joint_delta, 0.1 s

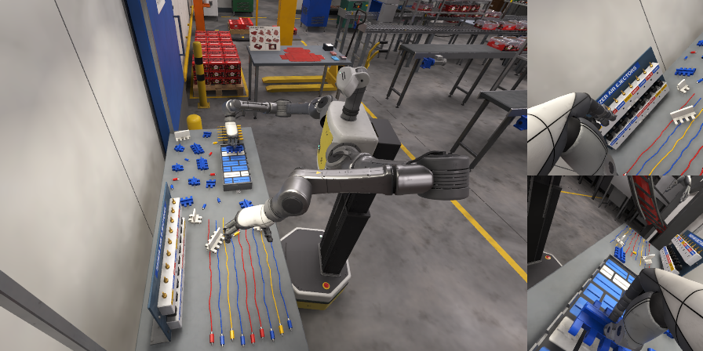R joints 38 51 -26 93 100 -91 -68, 594 -289 115, 0 4 -100, -25 97 3, 0, tips 17 41 134, 17 59 135, 7 49 68, -11 47 60. L joints 49 140 -54 132 114 -36 15, 405 539 403, 0 0 -100, -100 0 0, 104, tips 9 10 133, 25 -112 135, 6 -113 135, -11 -113 131. Torso joints 816. Base. Camera 363 990 1066, 2 -74 -68, -100 -8 5

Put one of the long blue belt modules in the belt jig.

R494523515447519473438500t501518493i503483493m500499500r500500500 L499500501500499500501500
